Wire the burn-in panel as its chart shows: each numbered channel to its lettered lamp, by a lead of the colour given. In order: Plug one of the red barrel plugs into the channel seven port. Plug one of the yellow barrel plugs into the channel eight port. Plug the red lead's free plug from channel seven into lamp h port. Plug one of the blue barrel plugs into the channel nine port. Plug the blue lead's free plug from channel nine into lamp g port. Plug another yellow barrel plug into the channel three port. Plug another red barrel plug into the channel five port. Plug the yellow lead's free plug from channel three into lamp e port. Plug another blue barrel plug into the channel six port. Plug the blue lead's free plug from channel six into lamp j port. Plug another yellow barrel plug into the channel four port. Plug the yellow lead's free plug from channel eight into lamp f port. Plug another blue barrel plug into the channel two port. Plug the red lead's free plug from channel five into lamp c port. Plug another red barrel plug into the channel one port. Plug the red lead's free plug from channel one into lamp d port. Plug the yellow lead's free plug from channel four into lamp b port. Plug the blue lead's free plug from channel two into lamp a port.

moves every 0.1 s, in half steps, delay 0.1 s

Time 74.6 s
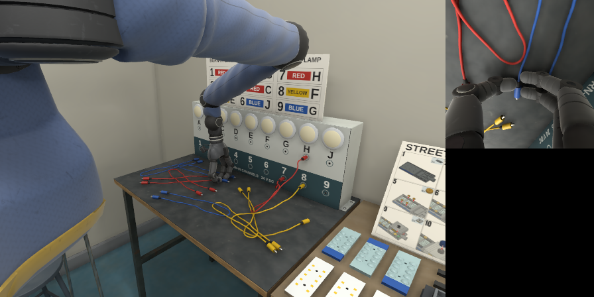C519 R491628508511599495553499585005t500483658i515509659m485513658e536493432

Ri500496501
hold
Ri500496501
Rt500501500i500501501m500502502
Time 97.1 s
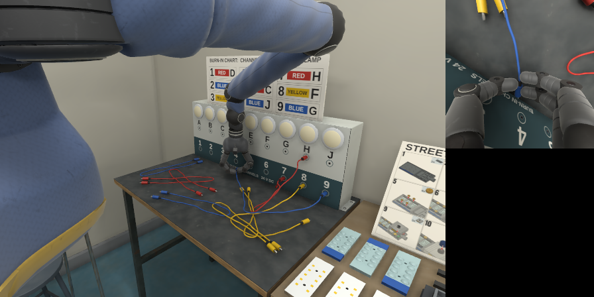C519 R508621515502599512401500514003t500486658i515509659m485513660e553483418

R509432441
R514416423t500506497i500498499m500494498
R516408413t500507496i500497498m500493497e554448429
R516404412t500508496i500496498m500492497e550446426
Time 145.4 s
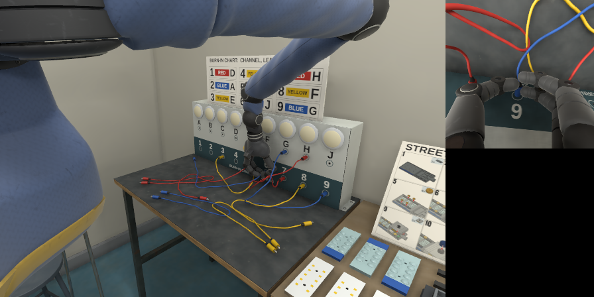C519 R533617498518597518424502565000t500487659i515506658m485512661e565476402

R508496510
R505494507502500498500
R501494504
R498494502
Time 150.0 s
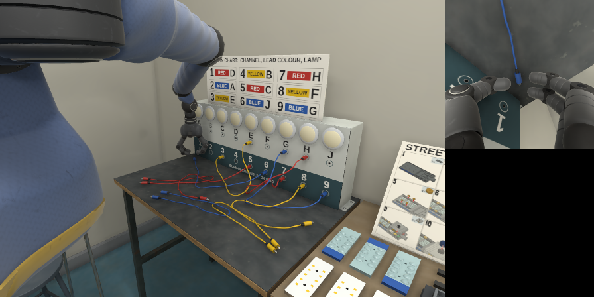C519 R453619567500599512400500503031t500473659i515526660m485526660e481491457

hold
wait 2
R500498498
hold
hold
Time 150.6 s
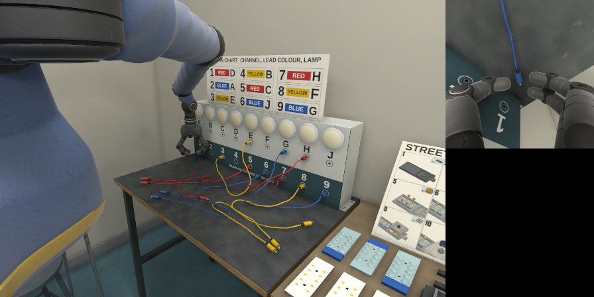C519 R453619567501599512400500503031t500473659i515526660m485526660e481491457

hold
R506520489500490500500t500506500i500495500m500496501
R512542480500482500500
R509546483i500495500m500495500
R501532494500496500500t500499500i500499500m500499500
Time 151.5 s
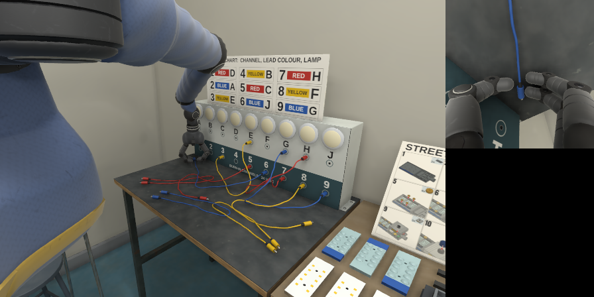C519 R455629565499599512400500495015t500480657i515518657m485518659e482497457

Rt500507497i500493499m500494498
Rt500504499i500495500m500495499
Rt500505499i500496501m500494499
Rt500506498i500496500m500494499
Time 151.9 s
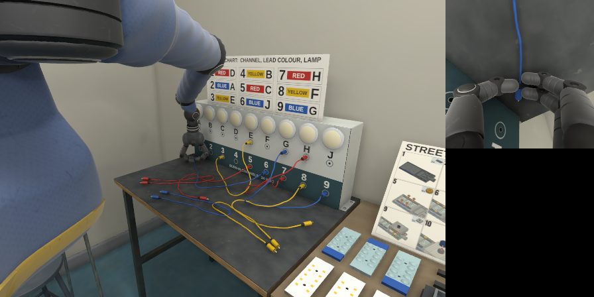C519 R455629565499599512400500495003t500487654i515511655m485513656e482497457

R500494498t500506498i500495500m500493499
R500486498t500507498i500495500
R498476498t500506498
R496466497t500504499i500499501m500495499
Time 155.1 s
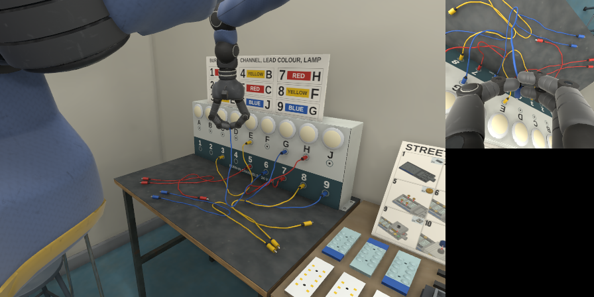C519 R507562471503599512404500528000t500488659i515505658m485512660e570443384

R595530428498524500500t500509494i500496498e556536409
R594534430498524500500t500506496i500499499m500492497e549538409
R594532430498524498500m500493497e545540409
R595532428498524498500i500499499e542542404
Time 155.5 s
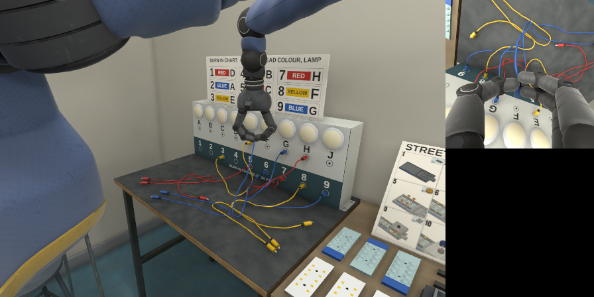C519 R526569458505599511410500543000t500488659i515506659m485512661e581451363

R594532430498522498500i500497499m500492497e539542401
R594532430498520500500t500506497i500498499m500493497e532542402
R594532434500520498500t500507496i500497499m500492497e526540405
R595536436500520498500t500506496i500498499m500493497e521544408
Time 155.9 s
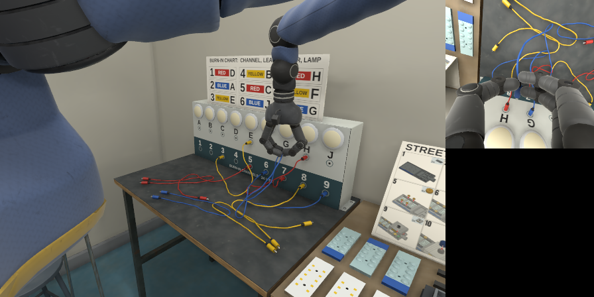C519 R548576443507599510418500557000t500488659i515506659m485512661e588459342

R595540448498518498500t500507496m500492497e516542424
R590544488498514498500t500506496m500493497e507528471
R580542529500512498500t500507496i500497498m500492497
R564526551t500508495i500496498m500491496
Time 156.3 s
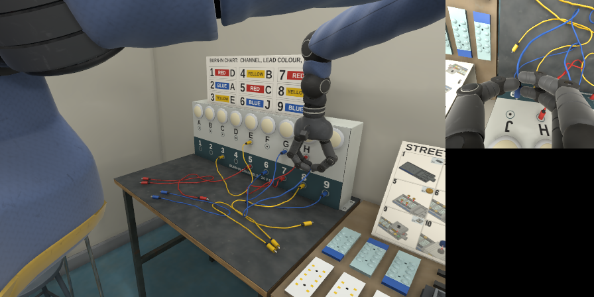C519 R568586439508599509425500566000t500488659i515506659m485512661e590465334

R548508548500502498500t500509494i500495497m500490495
R527496529t500511493i500494496m500489494
R512494514t500512492i500494496m500488494
Rt500511493i500495497m500489495
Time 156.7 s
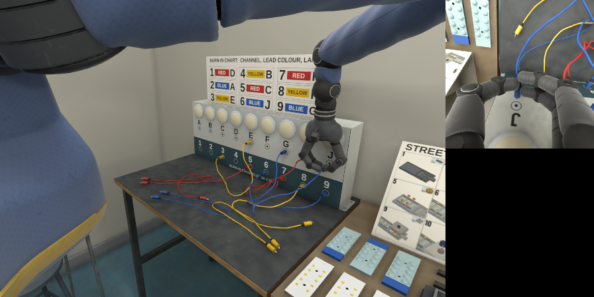C519 R576588446508599508425501566000t500488659i515505659m485512661e589465339

Rt500507495i500498498m500492496
Rt500507496i500498499
hold
hold
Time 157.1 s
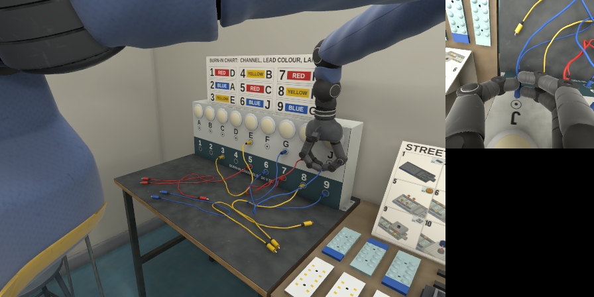C519 R576588447509599509425501566000t500488660i515506659m485512661e589465339

hold
R496494499
hold
hold
hold
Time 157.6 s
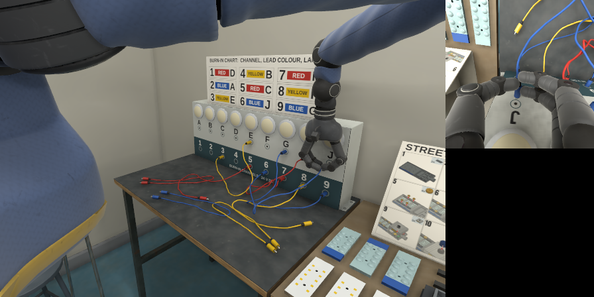C519 R575588447509599509425501566000t500488660i515506659m485512661e589465339

R503494505
R510490510500498500500
R512494512
R510498510500498498500
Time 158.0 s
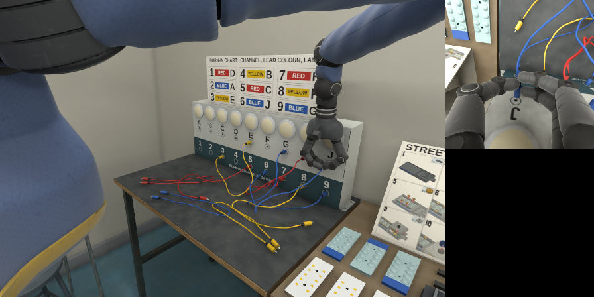C519 R578587449508599509425501566000t500488660i515506659m485512661e589465341

R508498510e501512508
R508496510e504522503
R510494510e501514506
R512494512t500508495i500496498m500491496
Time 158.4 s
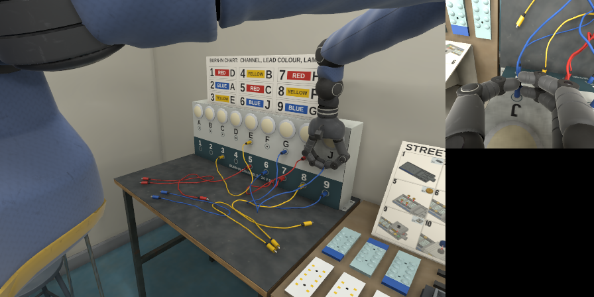C519 R579587450509599508424501565000t500488660i515506659m485512661e589467341

R510494514t500510494i500495497m500490495
Rt500511493m500489494
R499494504t500512492i500494496m500488494
R496492499t500513491i500493495m500487493
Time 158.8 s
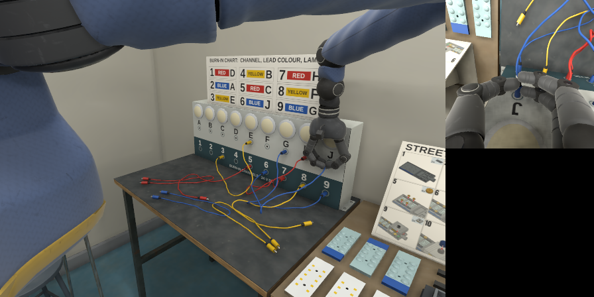C519 R580587451509599508424501565000t500488660i515505659m485512661e589467342

hold
R496494499i500493496
hold
hold
Rt500511492i500495496m500488493
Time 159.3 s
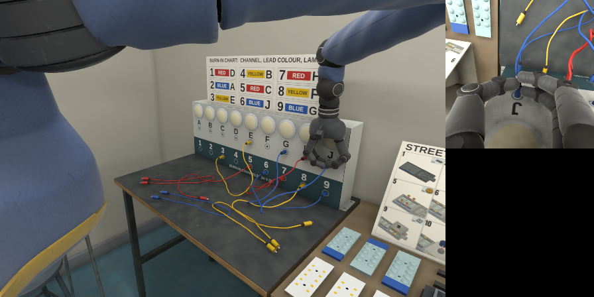C519 R580587451509599509424501565000t500488660i515505659m485512661e589467342

Rt500503496i500503499m500496496
Rt500494499i500511501m500504498
Rt500491500i500513501m500507499
Rt500491501i500512502m500508500
Rt500493501i500506501m500505501
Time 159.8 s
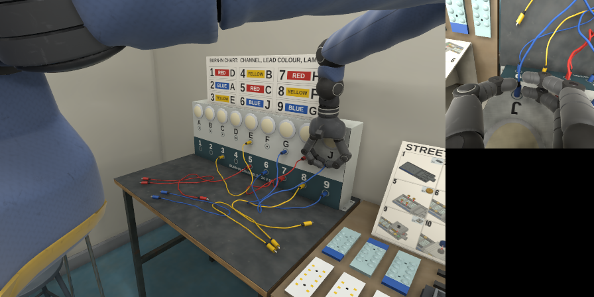C519 R580587451509599509424501565014t500481659i515517660m485517660e589467342

Rt500498499
hold
R486494487t500495500i500507500m500506500
R467490469t500494500
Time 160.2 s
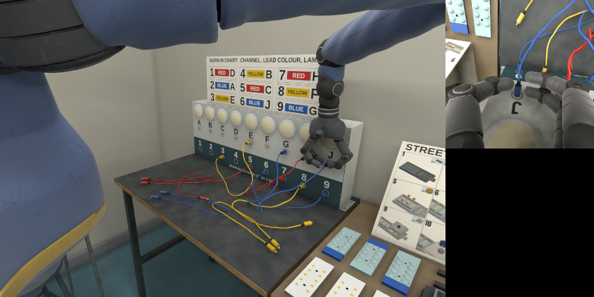C519 R579587450509599509424501565020t500478658i515520660m485520660e589467341

R452486454500484500500t500495500
R445484447500456500500
R447488447500432502500m500501500e507508442
R453496455500416502500e503506450
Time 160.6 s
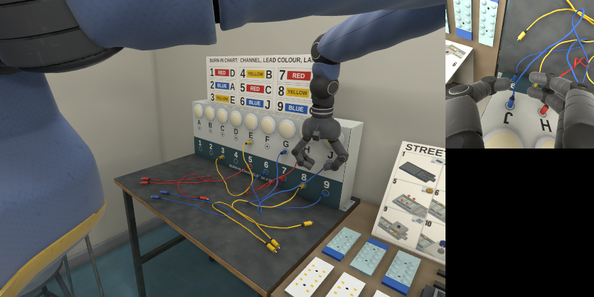C519 R568584439505599512406501533030t500473658i515526660m485525660e591469330

R458506462498408502500e504510458
R462514464498406502500e502514466
R465516467500406500500e501510472
R467518469500406500500
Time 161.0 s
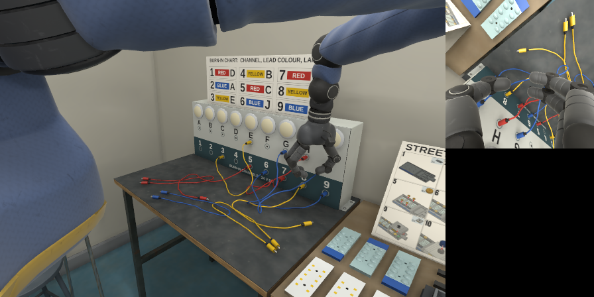C519 R560588432497599512407501464030t500473658i515526660m485525660e591470322

R467516471500404502500
R468518474500406502500
R470520474500406502500e502500502
R472520474500406500500e499494514
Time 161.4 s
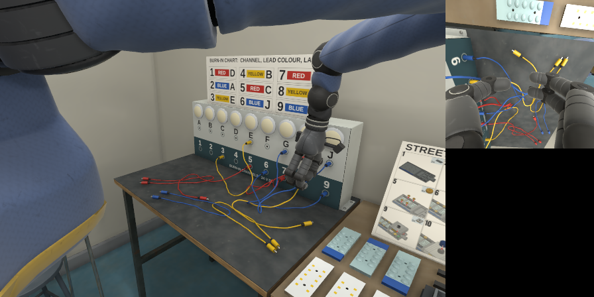C519 R554592426490599507445501416030t500473658i515526660m485525660e591472322

R471520478500406500500e500494520
R471522478500406500500e499498526
R473522479500406500500e498498530
R472524476500406500500e498494534
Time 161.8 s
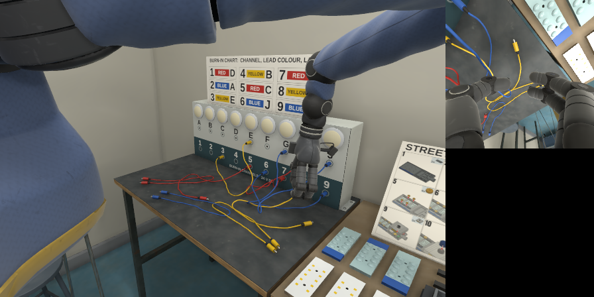C519 R548599421488599498521501402030t500473658i515526660m485525660e591470327

R472524476498406500500e496492542
R472524476500406500500e494492544
R470526476500406500500
R470524476500406500500
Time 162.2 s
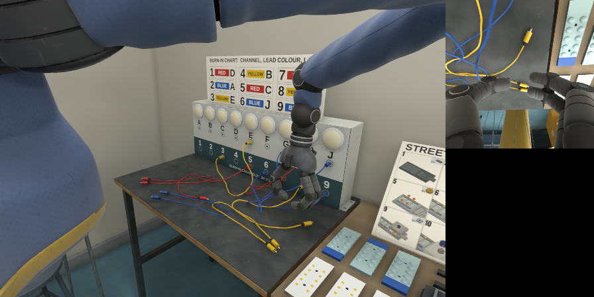C519 R543604417492599491574500433030t500473658i515526660m485525660e590468336

R468528474500406500500e492498545
R466528473500406500500e492494545
R465530471500408500500
R463532469500410500500
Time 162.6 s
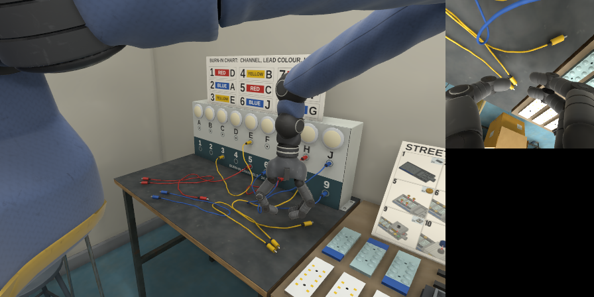C519 R537611411500599488600500497030t500473658i515526660m485525660e589467346

R463534467500420500500
R466528473500436500500e503542507
R473522479500458500500e508552487
R483514485500480500500e507544483
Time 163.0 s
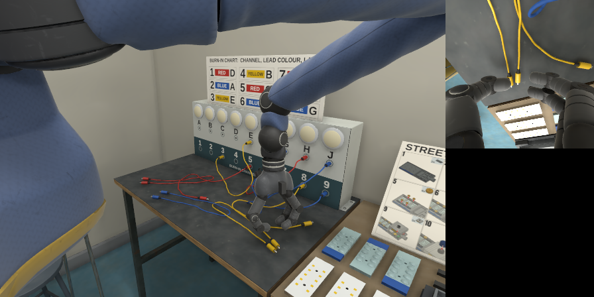C519 R530618405506599489589500546030t500473658i515526660m485525660e589474349

R489506492
hold
hold
hold
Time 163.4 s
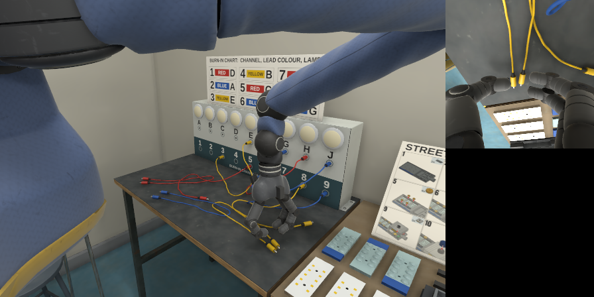C519 R529619405506599489589500546030t500473658i515526660m485525660e589477349

hold
hold
hold
R498498498
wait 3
R499498504500516500500e506524479
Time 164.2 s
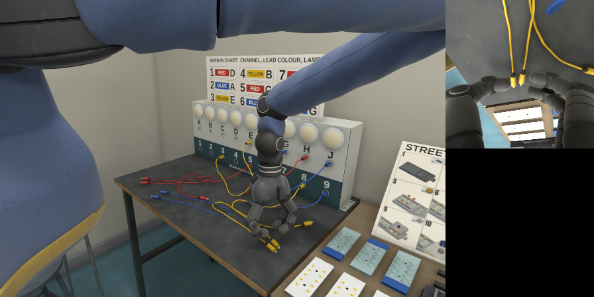C519 R529619404506599489589500546030t500473658i515526660m485525660e589477349

R502496509500532500500
R504496509500540500500
R502496509502540498500
R501498506500528498500
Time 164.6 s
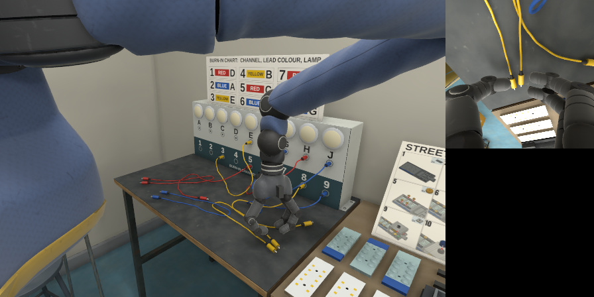C519 R530619406502599488598500521030t500473658i515526660m485525660e590481346

R499496504500514500500
R498496502500506500500
R498498500
hold
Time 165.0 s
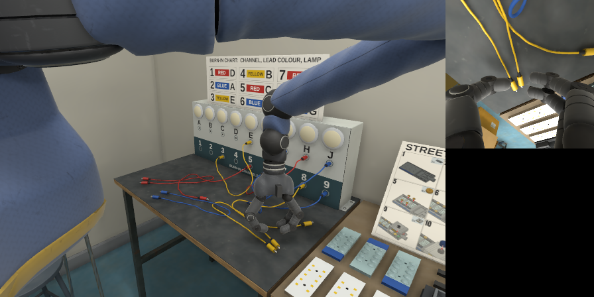C519 R530619407502599488599500514030t500473658i515526660m485525660e590481346

hold
R496522499t500504500i500496500m500496500
R494544501500502500500t500503499i500497499m500497499
R496544501t500503500i500497500m500497500
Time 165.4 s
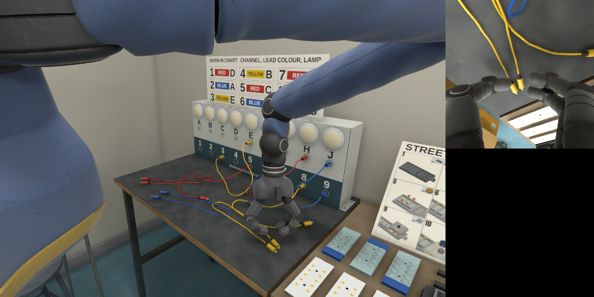C519 R530624407502599487599500514026t500475658i515524660m485523660e589483348

R498530502t500502499i500498499m500498499
R498518500t500505498i500496498m500495498
R496510497t500503501i500496501m500497500e502518490
Rt500499501i500501502m500499500
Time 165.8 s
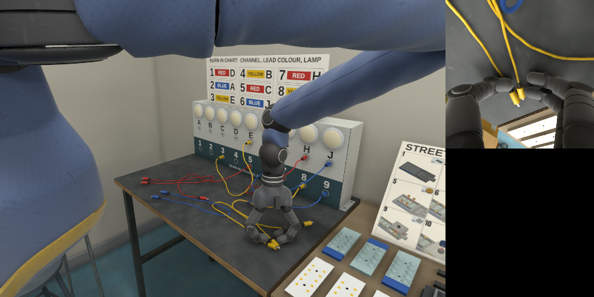C519 R530628408501599488599500513020t500478657i515520658m485519659e589486349

R500506498t500503500i500498501m500498500
Rt500507497i500495499m500494497
Rt500510496i500493498m500491496
Rt500510497
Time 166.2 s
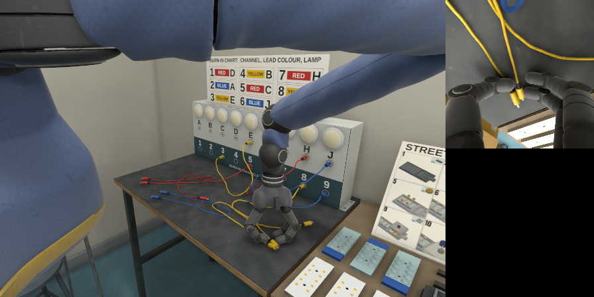C519 R530629408501599488599500513011t500483655i515517656m485515657e589487348

Rt500507498i500494499m500494498
Rt500506499i500495500m500495499
R498500498t500506499i500496501m500494499
R498494498t500507499i500496501m500493499
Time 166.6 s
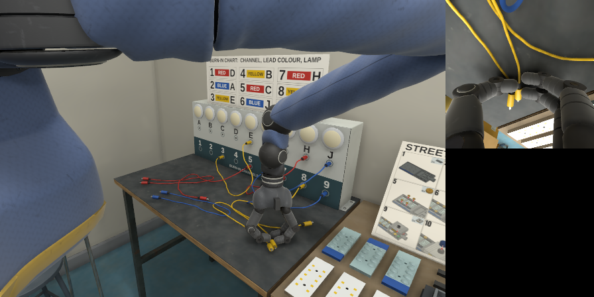C519 R530629408501599488599500513002t500487655i515510656m485513657e589487348

R500486498t500507498i500496500m500492498
R498476498t500508497i500496500m500491498
R498468500
R496466499t500505499i500499501m500494499
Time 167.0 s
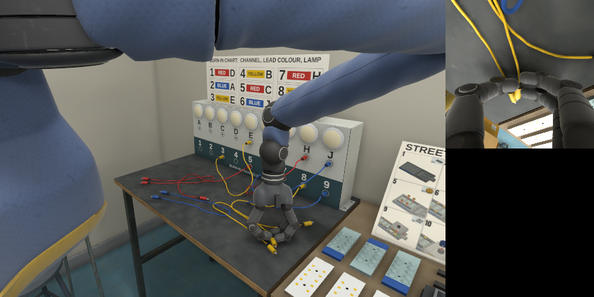C519 R530624408501599488599500513000t500487657i515508657m485512659e589485347

R496470499t500504499i500500501
R498480500
Ri500499500m500494498
hold
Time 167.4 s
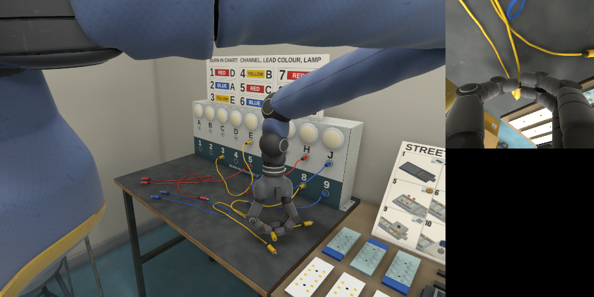C519 R530621408502599488599500513001t500487658i515509658m485512660e590484346

hold
R483480515
R467462537
R450446560t500506497i500498499m500493497
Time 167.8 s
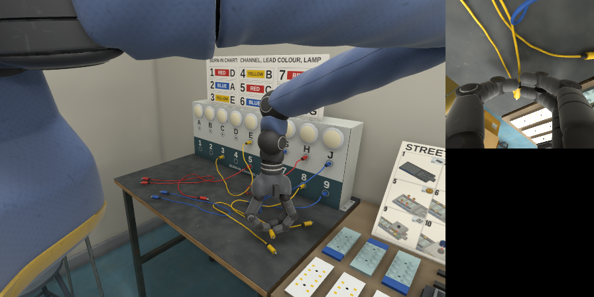C519 R527617411501599488599500513000t500487658i515509659m485511660e589482350

R439434576m500494497e478464585
R431428585500502500500m500493497e470460594
R431428587500510500500e467462591
R434436583500534500500
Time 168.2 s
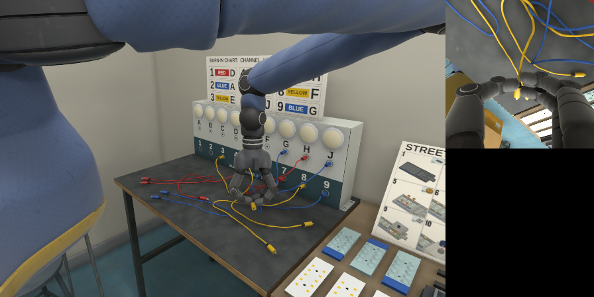C519 R511601431501599488600500507000t500487659i515509659m485512660e582474370

R440444582500562500500t500507496i500497499m500492497e469472568
R445460579500578500500t500508495i500496498m500491496e468464561
R449470580500584500500t500510494i500495497m500490495e469474555
R451482578500588500500t500511493i500494497m500489494e477500545
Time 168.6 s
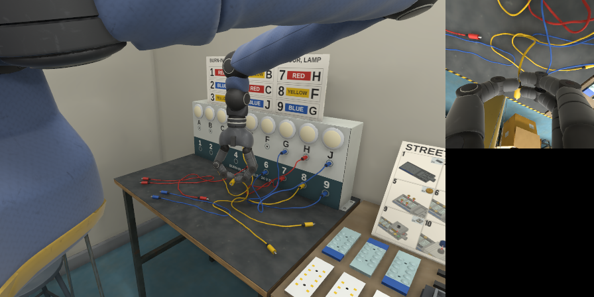C519 R500594449494599489587500451000t500488659i515507658m485512661e575467385

R455492577502590500500t500512493i500494497m500488494e483518536
R460498572502592500500i500494497e484524532
R463498570502592500500t500512492m500487494
R464496571504592499500
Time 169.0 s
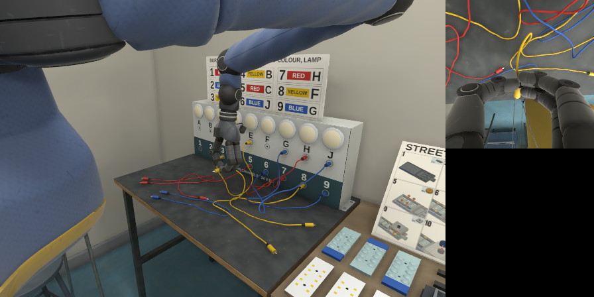C519 R491593465489599495536499407000t500488659i515506658m485512661e571471393

R465498567502592498500
R465498567502592500500e485524528
R467500567502592500500e477522534
R467498567502592498500e477522536
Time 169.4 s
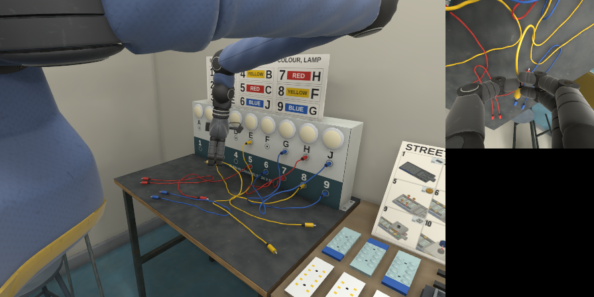C519 R484593480489599503468499405000t500488659i515506658m485512661e566476401

R469498568502592498500e472526540
R471498568502592498500e470522543
R478496573502592498500e465516546
R486498577502592498500
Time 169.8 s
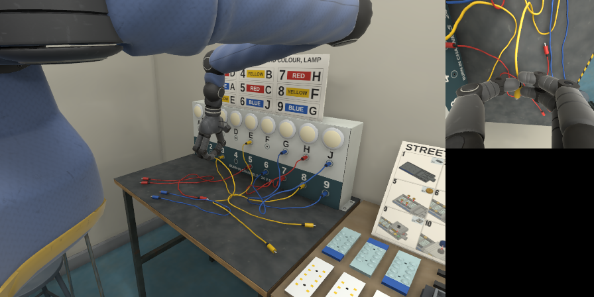C519 R480593494493599509420500440000t500488659i515506658m485512661e558479411

R498502575502592498500
R519496573502592498500e464494538
R537504566502590498500e468484533
R544520557502590498500e470508529
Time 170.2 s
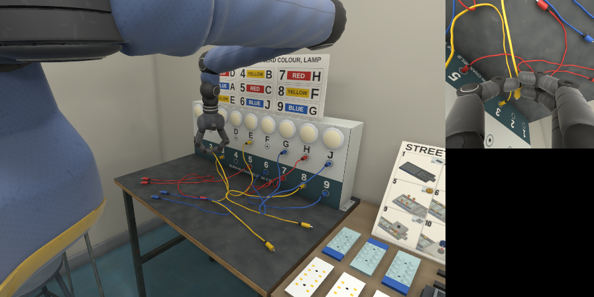C519 R484595510501599511400500504000t500488659i515506658m485512661e550479420

R542544548502588498500
R535570539500582498500
R531586532500570498500
R533574531502542498500
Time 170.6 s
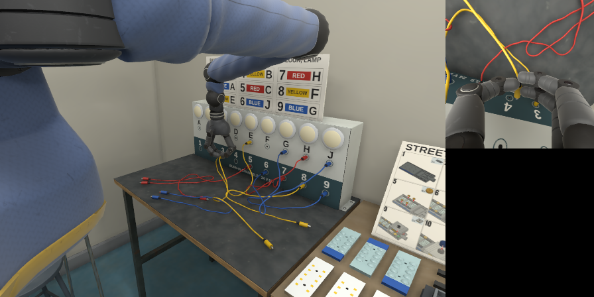C519 R492609520507599508420501560000t500488659i515505658m485512661e543490426

R533548531502516498500
R524522523e486514510
R512508512
hold
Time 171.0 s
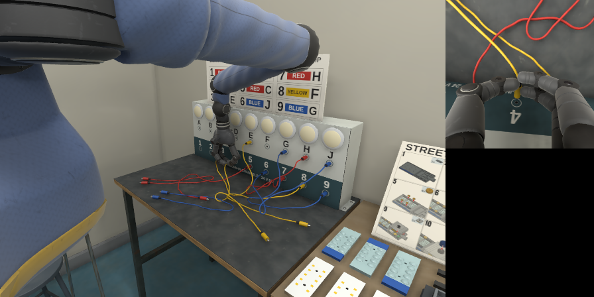C519 R498616525508599508425501566000t500488659i515505658m485512661e541494428

Rt500511493m500488494
Rt500508495i500499499m500491496
Rt500506497m500492497
R498498500
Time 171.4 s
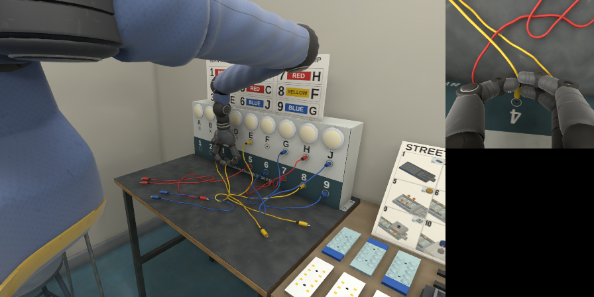C519 R498616525508599508425501566000t500488659i515506658m485512661e541494428

R504500503502494498500i500499499
R507502507502490498500t500507496
R511504508
R508502510
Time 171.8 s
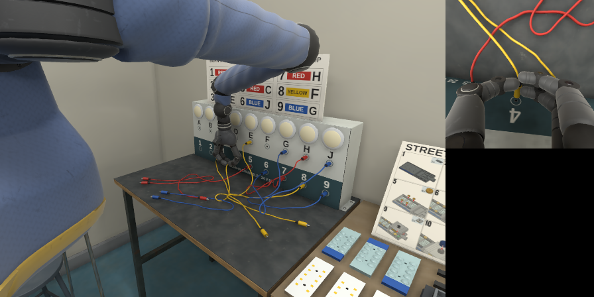C519 R500617527508599509422501562000t500488660i515506658m485511661e541495428

R508500510
R508496510
R512494510i500498499m500491496
R514494513t500508494i500497498m500490495
